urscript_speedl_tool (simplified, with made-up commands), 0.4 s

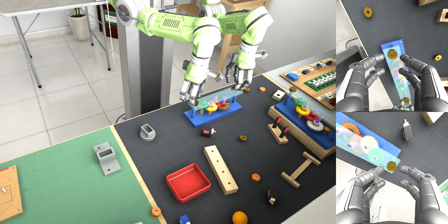R 119 573 693, -5 100 2, -48 0 -88, 33, tips 18 -25 147, 18 24 146, -18 24 146, -18 -24 146. L 300 571 785, -5 100 -1, 22 0 -98, 34, tips 18 25 146, 18 -25 147, -18 -24 146, -18 25 147. Base. Camera 688, 4 69 73, 100 -6 0

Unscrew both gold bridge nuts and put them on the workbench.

right: speedl(in_tool([0.001, -0.001, 0.035, 0.00, 0.00, 0.00]), a=5)
right: rq_move(212)
right: set_thumb([0.000, 0.017, -0.001])
right: set_index([0.000, -0.015, -0.001])
right: set_middle([0.000, -0.015, -0.001])
right: set_ring([0.000, 0.015, -0.001])
left: speedl(in_tool([0.001, -0.001, 0.036, 0.00, 0.00, 0.00]), a=5)
left: rq_move(210)
left: set_thumb([0.000, -0.013, 0.000])
left: set_index([0.000, 0.017, 0.002])
left: set_middle([0.000, 0.011, 0.000])
left: set_ring([0.000, -0.018, 0.002])
set_base([0.000, 0.000, 0.000])
